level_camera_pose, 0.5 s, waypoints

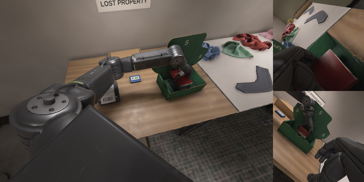R 461 365 89, -10 93 36, -25 -37 89, 34, tips 12 16 104, 18 63 105, 3 62 105, -11 63 102, -23 64 92. L 277 465 415, 3 100 1, -96 4 -28, 81, tips 13 11 103, 17 -82 106, 3 -82 106, -10 -82 102, -24 -80 89. Base. Head 35 55. Camera 549, 0 82 57, 100 0 0
R615591272490593536475463589034t500500500i500500500m500500500r500500500l500500500 L569616354503600501404504472081t500500500i500500500m500500500r500500500l500500500 B500500500 E500500

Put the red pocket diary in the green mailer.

Rm500499500r500499500 L569628354503600502404504472068t499498501i500501501m500501500l500499501
